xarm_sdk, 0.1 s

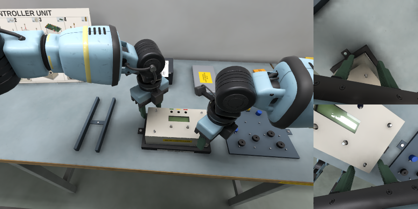R 426 -133 868, -1 0 -100, 68 -73 0, 55. L 528 49 866, 1 0 -100, 68 -73 1, 55. Base. Head 4 50. Camera 196 5 1291, 64 5 -77, 7 -100 0
right.set_servo_cartesian([426.2, -132.8, 867.6, -179.9, 0.4, 43.2])
right.set_gripper_position(424)
left.set_servo_cartesian([528.1, 48.8, 865.9, 179.4, -0.3, 43.1])
left.set_gripper_position(426)
base.move(0.0, 0.0, 0.0)
head.move(4.0, 49.9)

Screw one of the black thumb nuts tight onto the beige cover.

right.set_servo_cartesian([426.2, -133.1, 876.9, -179.9, 0.3, 43.3])
left.set_servo_cartesian([528.0, 49.3, 875.5, 179.4, -0.2, 43.2])
base.move(0.2, 0.1, 0.0)
